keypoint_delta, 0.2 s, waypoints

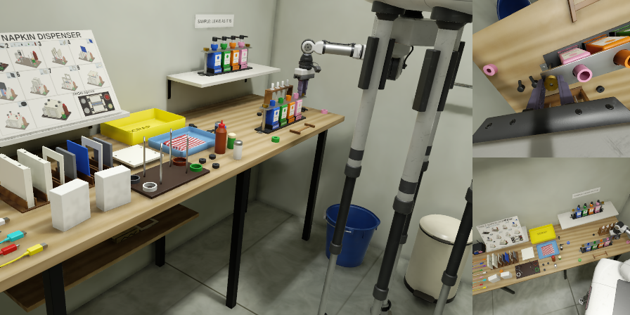R 358 455 2029, 0 100 0, -69 0 -73, 25. Base. Camera 581, 3 38 93, 100 -8 0

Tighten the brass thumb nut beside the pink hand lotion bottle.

R500500501488500474512500527 B500500500
